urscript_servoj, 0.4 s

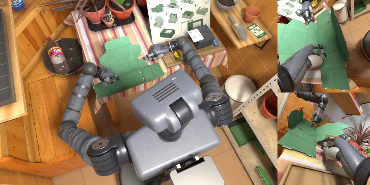R joints 37 29 -21 57 103 -77 -86, 600 -198 757, 12 50 -86, 20 84 51, 0, tips 33 78 95, 28 110 121, 5 41 64, -9 37 59, -22 37 55. L joints 44 29 -45 93 63 -82 -27, 528 108 781, -5 16 -99, -32 93 17, 0, tips 33 -78 94, 29 -112 121, 6 -40 64, -10 -38 59, -22 -37 55. Torso joints 617. Base. Camera -84 161 1880, 40 -16 -90, -38 -93 0
servoj([0.6465, 0.5014, -0.3715, 0.9988, 1.7920, -1.3414, -1.4994]) # right
rq_move(255) # right
set_thumb([0.033, 0.078, 0.095]) # right
set_index([0.028, 0.110, 0.121]) # right
set_middle([0.005, 0.041, 0.064]) # right
set_ring([-0.009, 0.037, 0.059]) # right
set_little([-0.022, 0.037, 0.055]) # right
servoj([0.7713, 0.5006, -0.7862, 1.6303, 1.0940, -1.4363, -0.4791]) # left
rq_move(255) # left
set_thumb([0.033, -0.078, 0.094]) # left
set_index([0.029, -0.112, 0.121]) # left
set_middle([0.006, -0.040, 0.064]) # left
set_ring([-0.010, -0.038, 0.059]) # left
set_little([-0.022, -0.037, 0.055]) # left
set_torso([0.617])
set_base([0.000, 0.000, 0.0000])

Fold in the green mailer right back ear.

servoj([0.4157, 0.6789, -0.3961, 1.5458, 1.6263, -1.0646, -1.0524]) # right
set_index([0.029, 0.110, 0.121]) # right
set_ring([-0.010, 0.037, 0.059]) # right
set_little([-0.021, 0.038, 0.055]) # right
servoj([0.7774, 0.4933, -0.8082, 1.6135, 1.0787, -1.4566, -0.4806]) # left
set_index([0.031, -0.101, 0.124]) # left
set_torso([0.616])
